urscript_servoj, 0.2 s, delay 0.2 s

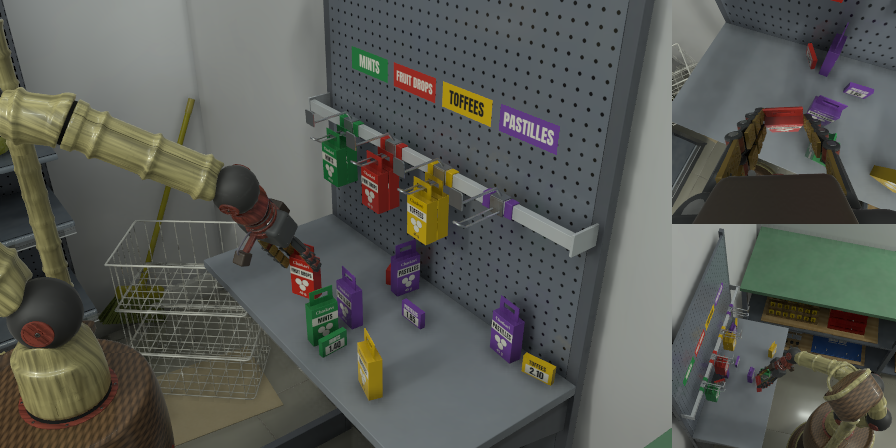R joints -9 -35 53 102 40 42 -75, 469 193 148, 30 48 -82, 85 -52 1, 57. Torso joints 16. Base. Camera 604 -994 924, -4 86 -51, 100 3 -4
servoj([-0.1626, -0.6194, 0.9337, 1.7841, 0.6919, 0.7351, -1.3105])
rq_move(145)
set_torso([0.016])
set_base([0.000, 0.000, 0.0000])

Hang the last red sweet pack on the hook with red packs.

servoj([-0.2822, -0.5281, 0.7714, 1.6940, 0.4809, 0.7311, -0.8780])
rq_move(149)
